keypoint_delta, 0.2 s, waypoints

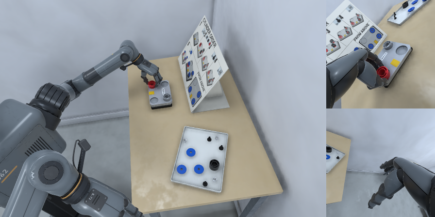R -166 606 160, 0 100 0, 89 0 -45, 96, tips 17 -13 122, 29 106 123, 6 107 125, -18 107 121. L -135 861 864, 1 100 0, -96 1 29, 32, tips 16 -21 124, 26 -71 125, 6 -69 125, -14 -43 56. Base. Camera 915, -7 78 62, 100 9 0

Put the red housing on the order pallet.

R500500500 L500501501515500495486500504t501491498i500506499m500505499r500500500 B500500500
